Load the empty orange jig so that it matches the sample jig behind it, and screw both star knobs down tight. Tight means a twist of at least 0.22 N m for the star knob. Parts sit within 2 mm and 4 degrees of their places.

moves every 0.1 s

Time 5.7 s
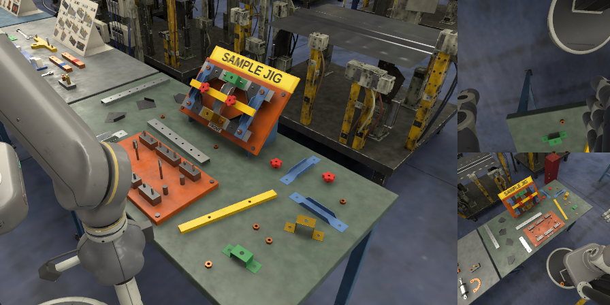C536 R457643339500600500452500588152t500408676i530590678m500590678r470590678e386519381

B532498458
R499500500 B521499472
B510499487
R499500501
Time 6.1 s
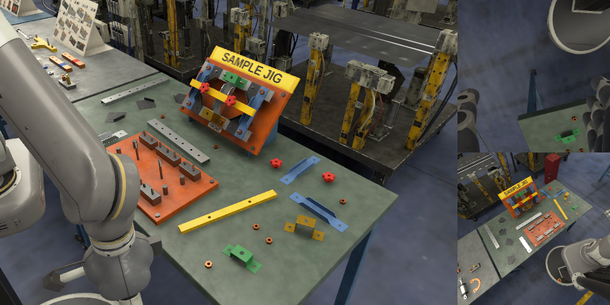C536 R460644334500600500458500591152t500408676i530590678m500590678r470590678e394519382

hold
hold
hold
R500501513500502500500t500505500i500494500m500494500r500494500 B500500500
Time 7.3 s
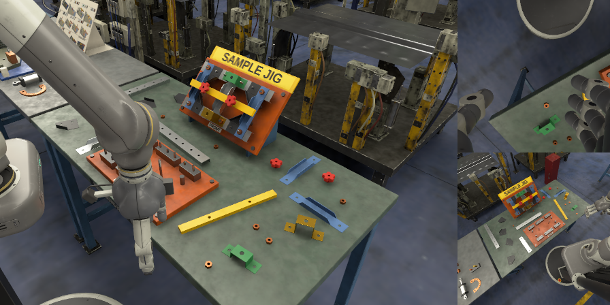C536 R458650381500600500486500599107t500429676i530560678m500560678r470560678e387515396

R499509561501511500500t500509499i500488500m500488500r500488500
R499508561501511500500t500509499i500488500m500488500r500488500
R499508560502510500500t500510500i500488500m500488500r500488500
R499509560502510500500t500511500i500495500m500495500r500495500
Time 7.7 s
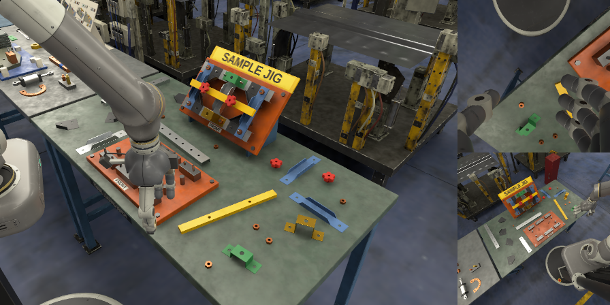C536 R457654408500600501502499600083t500439676i530545678m500545678r470545678e387515401

R499508561501511500500t500511500i500495500m500495500r500495500
R500507561501511500500t500511500i500496500m500496500r500496500
R499507561501510500500t500512500
R499508560501510500500t500502500
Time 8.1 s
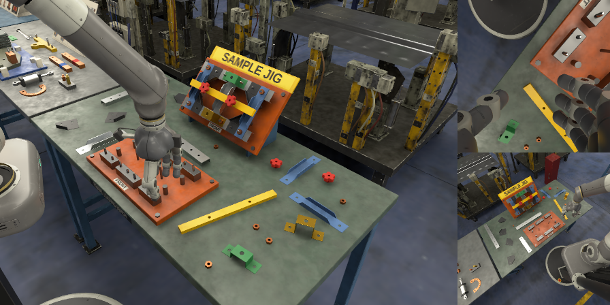C536 R456657435500600500518500598066t500452676i530542678m500542678r470542678e393516407

R499507561502510499500t500509499i500494499m500494499r500494499
R499507561502510499500t500501500i500499500m500499500r500499500
R499507561501510500500t500510499i500496500m500496500r500496500
R499507560501510500500t500502500i500502500m500502500r500502500
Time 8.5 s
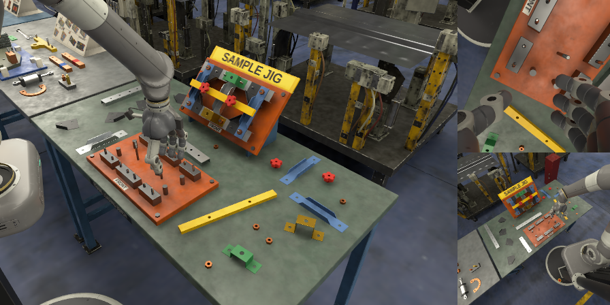C536 R455661462500600501534499594057t500458675i530538678m500538678r470538678e400520417

R499507560501511499500i500502500m500502500r500502500
R498508560501511499500
R498509560501510500500
R498511561502510500500
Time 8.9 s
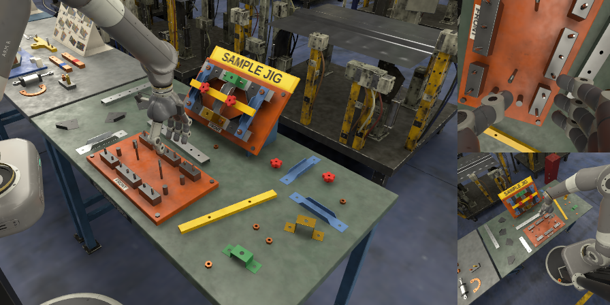C536 R454664489501600501549499587059t500458676i530540678m500540678r470540678e406526431

R498512560502511499500
R498513559501511499500
R497515559501511499500
R497519558501511499500
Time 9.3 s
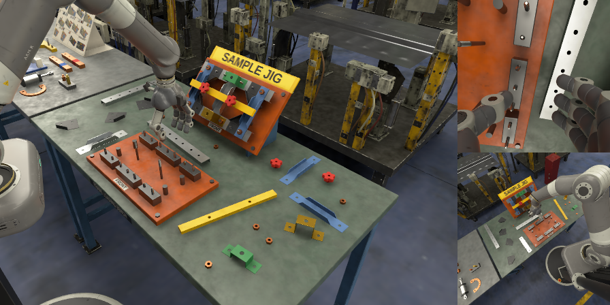C536 R452671515501600501563498578059t500458676i530540678m500540678r470540678e410536448

R498523555501511499500
R498527548501510499500
R498531539502508499500
R499529525502505499500
